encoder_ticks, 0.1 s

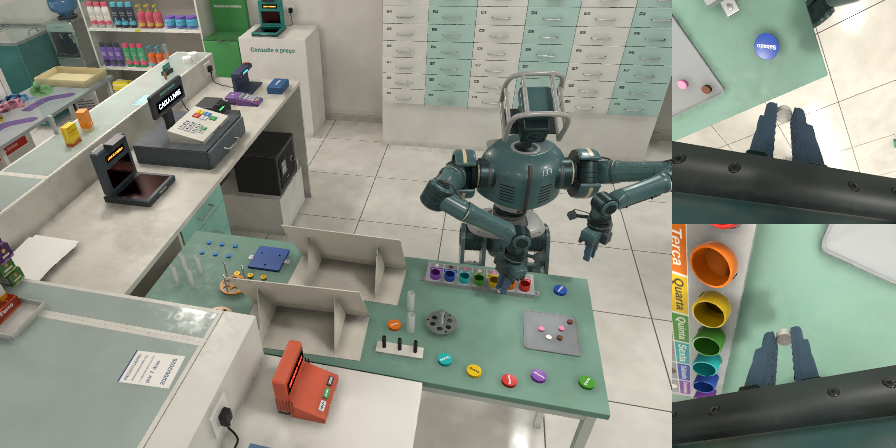R joints 110 23 -119 112 -85 74 -30, 400 -100 80, 7 -17 -98, 91 41 0, 16. L joints 126 51 -116 130 -72 79 -65, 333 184 172, 0 1 -100, -67 74 0, 16. Torso joints 424. Base. Camera 1723 -477 1335, -80 -10 -60, -9 99 -6
3299,2305,699,3320,1081,2890,1708,16,3479,2625,726,3531,1233,2943,1306,16,424,0,0,2048

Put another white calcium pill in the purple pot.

3330,2386,662,3409,1073,2890,1807,14,3436,2517,728,3516,1210,2877,1389,14,425,0,0,2048
